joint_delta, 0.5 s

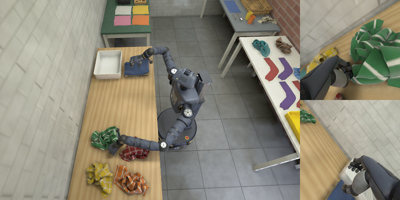R joints 92 91 -49 128 82 -81 27, 428 -378 242, 32 -13 -94, 94 15 30, 52, tips 15 13 125, 21 80 125, 4 80 125, -13 81 121, -28 83 110. L joints 83 42 -77 65 60 -65 38, 728 340 12, 1 -1 -100, -98 -21 -1, 0, tips 14 -53 118, 27 -49 123, 4 -55 123, -13 -52 122, -28 -54 109. Torso joints 508. Base. Camera 481 768 1423, -9 -52 -85, -98 18 -1

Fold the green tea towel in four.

R500497500499499499501501t500500500i500500500m500500500r500500500l500500500 L498498499497501501498500t505482490i493514494m501508498r500502500l500502500 B500500500
